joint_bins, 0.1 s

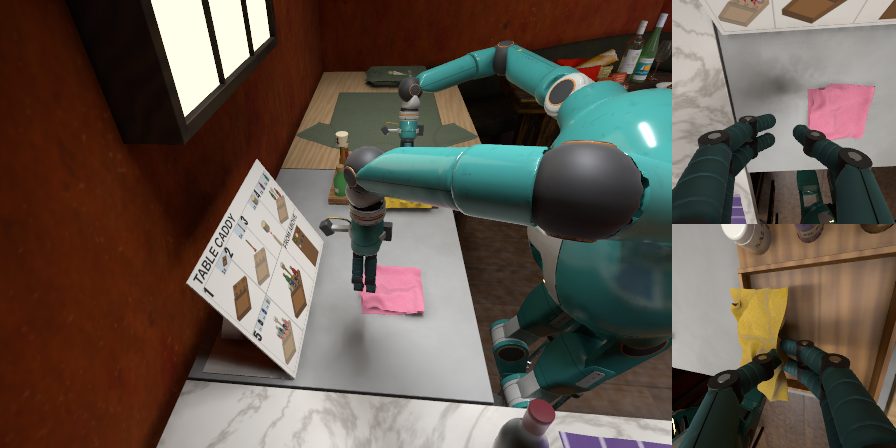R joints 47 92 -43 103 110 -71 110, 411 -381 94, 0 32 -95, -1 -95 -32, 0, tips 0 -8 145, 12 4 147, -12 3 146. L joints 122 61 -110 95 -65 70 -47, 506 194 178, -1 0 -100, -10 -99 0, 18, tips 0 18 146, 12 -17 146, -12 -17 146. Torso joints 462. Base. Camera 485 718 711, 11 -78 -61, -99 -11 -4

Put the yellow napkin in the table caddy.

123 129 129 121 133 130 116 0 128 128 128 128 128 128 128 128 128 128 128 128 128 128 128 128 37 128 128 128 128 128 128 128 128 128 128 128 128 128
